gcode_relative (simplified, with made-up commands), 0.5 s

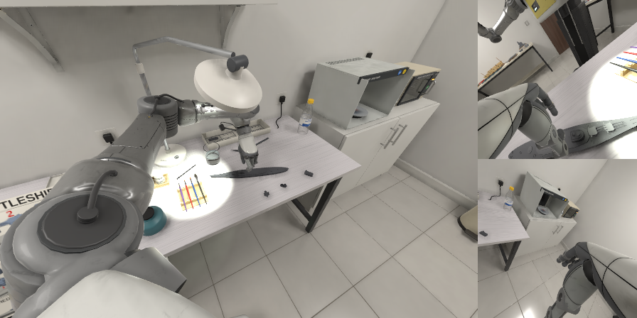R 603 -302 356, 0 0 -100, 100 0 0, 104, tips 9 -10 133, 25 112 135, 7 113 135, -11 113 131. L 623 354 68, 0 1 -100, 54 84 1, 17, tips 16 -28 122, 18 -74 124, 7 -47 80, -11 -43 71. Base. Head 34 41. Camera 126 48 627, 62 43 -66, 57 -82 0

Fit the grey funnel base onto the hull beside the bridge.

T1 G91 G1 X-0.2 Y0.3 Z0.2
T2 G91 G1 X-18.1 Y-51.5 Z22.7 A0.1 B-0.3 C36.8 S16.5
